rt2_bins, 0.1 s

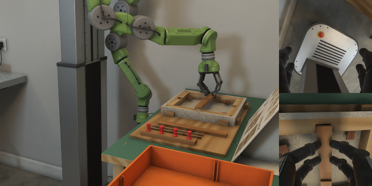R 494 114 893, 15 -4 -99, 99 0 15, 14, tips 18 -14 146, 18 15 146, -18 15 146, -18 -17 146. L 138 154 570, 6 -17 -98, 43 -89 18, 126, tips 18 74 147, 18 -74 147, -18 -74 147, -18 74 147. Base. Camera 815 -1371 1308, -40 87 -28, 91 42 2

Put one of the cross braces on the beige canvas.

0 128 129 128 129 127 128 255 128 128 128 128 128 128 128 128 128 128 128 128 128 128 128 128 128 128 0 128 128 128 128 128 128 128 128 128 128 128 128 128 128 128
